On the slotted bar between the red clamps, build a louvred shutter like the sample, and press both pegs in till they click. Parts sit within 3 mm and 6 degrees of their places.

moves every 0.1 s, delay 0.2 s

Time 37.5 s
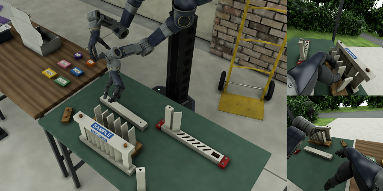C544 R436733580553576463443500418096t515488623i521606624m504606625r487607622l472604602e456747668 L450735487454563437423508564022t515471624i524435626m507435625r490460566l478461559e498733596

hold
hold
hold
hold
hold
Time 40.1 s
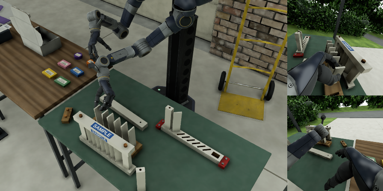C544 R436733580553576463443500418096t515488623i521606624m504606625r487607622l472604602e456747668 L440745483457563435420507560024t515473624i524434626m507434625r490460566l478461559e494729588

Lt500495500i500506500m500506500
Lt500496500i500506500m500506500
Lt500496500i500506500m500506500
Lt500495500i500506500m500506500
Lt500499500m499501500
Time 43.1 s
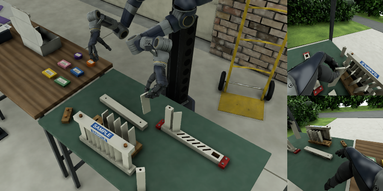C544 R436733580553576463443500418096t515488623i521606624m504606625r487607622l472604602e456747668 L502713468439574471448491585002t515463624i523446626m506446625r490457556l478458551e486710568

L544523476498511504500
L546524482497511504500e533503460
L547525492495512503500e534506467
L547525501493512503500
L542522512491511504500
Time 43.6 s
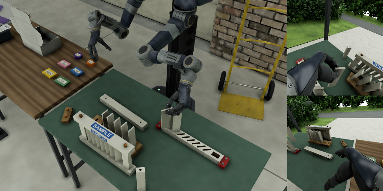C544 R436733579553577463443500418096t515488623i521606624m504606625r487607622l472604602e456747668 L526726455430569483468490594002t515463624i523446626m506446625r490457556l478458551e501711543

L535518519491509504500
L525513519493506502500
L516508515495504501500
L507503509497502501500
L502500504
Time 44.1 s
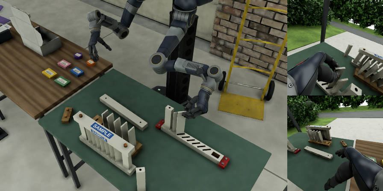C544 R437733579553577463443500418096t515488623i521606624m504606625r487607622l472604602e456747668 L544736462424563486485503599002t515463624i523446626m506446625r490457556l478458551e517718535

hold
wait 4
L499498502
hold
hold
Lt501487496i498508497m500506497
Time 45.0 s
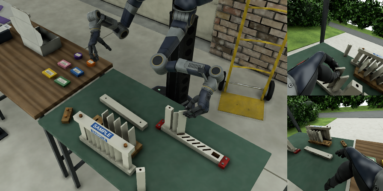C544 R436733579553577463443500418096t515488623i521606624m504606625r487607622l472604602e456747668 L545737463423563486486504599002t515463624i523446626m506446625r490457556l478458551e518719535

hold
L501500502
L502502501499501500500
L502504501
L502505501499500501500
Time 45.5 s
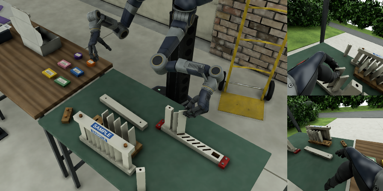C544 R436733579553577463443500418096t515488623i521606624m504606625r487607622l472604602e456747668 L545737463423563486486504599002t515463624i523446625m506446625r490457556l478458551e518719535

L501504501e499499500
L501503501
L500502501
L500503501
L500504501
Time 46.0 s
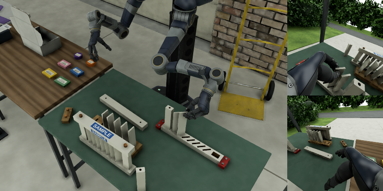C544 R436733579553577463443500418096t515488623i521606624m504606625r487607622l472604602e456747668 L546740463423562486486505599002t515463624i523446625m506446625r490457556l478458551e518720535

L500507502
L500509502
L500509501
L500507500
hold
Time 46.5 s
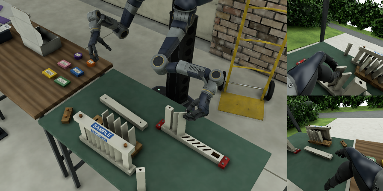C544 R436733580553577463443500418096t515488623i521606624m504606625r487607622l472604602e456747668 L545742463423562486486506599002t516463624i523446625m507446625r490457556l478458551e519721536

L500501502
hold
hold
hold
L500495501
L500491501
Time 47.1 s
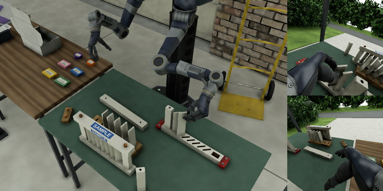C544 R436733580553577463443500418096t515488623i521606624m504606625r487607622l472604602e456747668 L545744463423562486486506599002t515463624i523446625m507446625r490457556l478458551e519722536

L500488501
L501489501
L501492501
hold
Lt500486495i499507497
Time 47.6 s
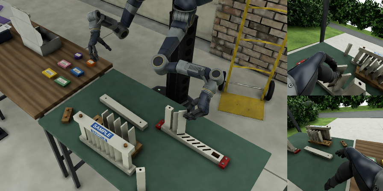C544 R436733579553577463443500418096t515488623i521606624m504606625r487607622l472604602e456747668 L545740463423562486486505599002t515463624i523446625m507446625r490457556l478458551e519720535

hold
hold
L501502501501500500500
L501505501502500500500
L501506501502500501500
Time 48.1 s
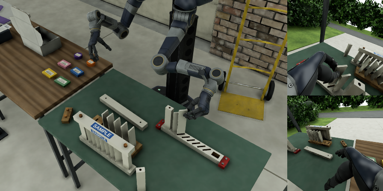C544 R436733579553577463443500418096t515488623i521606624m504606625r487607622l472604602e456747668 L546740463423562486486505599002t515463624i523447625m507446625r490457556l478458551e519720535

L501506501502500501500
L501506501
L501505501
L500504501
L500503501
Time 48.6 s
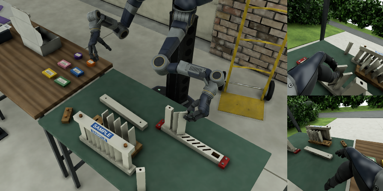C544 R436733579553577463443500418096t515488623i521606624m504606625r487607622l472604602e456747668 L546743463422562488486502599002t515463624i523447625m507446625r490457556l478458551e520721535

hold
hold
hold
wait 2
L501498502
L501494502e498495497
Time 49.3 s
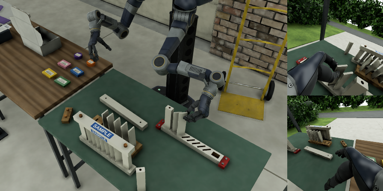C544 R436733580553576463443500418096t515488623i521606624m504606625r487607622l472604602e456747668 L546744463422561488486502599002t516463624i523446625m507446625r490457556l478458551e520722535

L500491501
L499491501
L500493501
hold
hold
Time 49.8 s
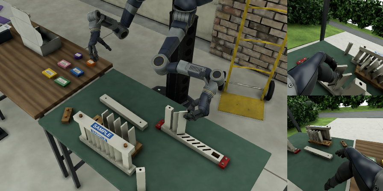C544 R436733579553577463443500418096t515488623i521606624m504606625r487607622l472604602e456747668 L546741463422562488486502599002t515463624i523446625m507446625r490457556l478458551e519720534

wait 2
L500502502
L500504502501500499500
L500504501
L500504501
L500504501
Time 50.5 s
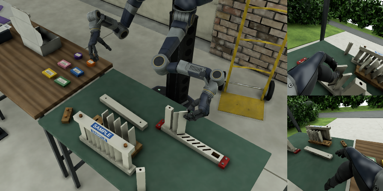C544 R436733579553577463443500418096t515488623i521606624m504606625r487607622l472604602e456747668 L546742463423562488486501599002t515463624i523446625m507446625r490457556l478458551e519720534

L500503501
L501502501
L501502501
hold
hold
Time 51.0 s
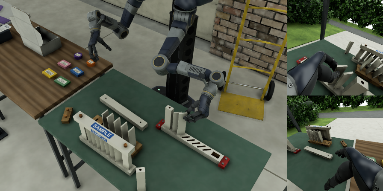C544 R436733579553577463443500418096t515488623i521606624m504606625r487607622l472604602e456747668 L546744463423562489486501599002t515463624i523446625m507446625r490457556l478458551e520721535

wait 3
L500502502
L500505502
L500506501
L500505501
hold
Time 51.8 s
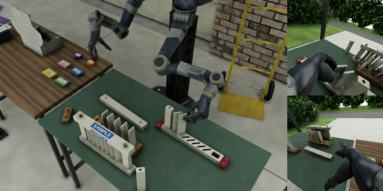C544 R436733579553577463443500418096t515488623i521606624m504606625r487607622l472604602e456747668 L546746463423563489486501599002t515463624i523446625m507446625r490457556l478458551e520722535

L500500501
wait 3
Lt500493498i499503499m500503499
Lt499500500i500501500m500501500
Lt500502500i500498500m500498500
Lt500502500i500497500m500497500
hold
hold
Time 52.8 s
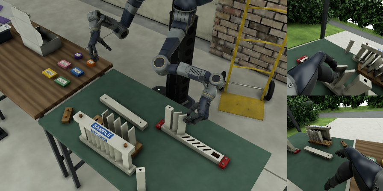C544 R436733579553577463443500418096t515488623i521606624m504606625r487607622l472604602e456747668 L546748463423563489486501599005t515465625i524446626m507445626r490457556l478458551e520722536

L502499502t500499500i500498500m500499500r500501502l500501501
L504499502m500499500r500502506l501503503
Lr500502504l501502506
L501499501r500503505l501501504
Lr500502504l500500502
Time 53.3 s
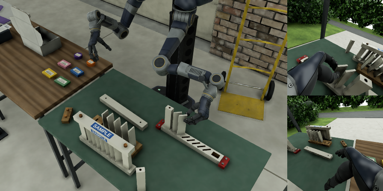C544 R436733579553577463443500418096t515488623i521606624m504606625r487607622l472604602e456747668 L547748463423563489486501599008t515465624i523442625m507442625r490458558l478459552e520723536

Ll500500502
hold
Lt500507500i500493500m499493500r500500502
Ll500500502
Lr500499501
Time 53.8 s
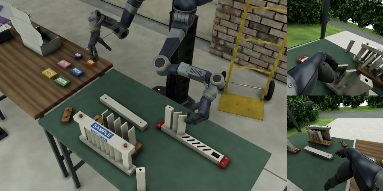C544 R436733579553577463443500418096t515488623i521606624m504606625r487607622l472604602e456747668 L547748463423563489486501599009t515465624i523441625m507441625r490461564l478460557e521723535

Lm500498500r500499501
Ll501500501
hold
L504495502l501501501
L510488502
L513480502
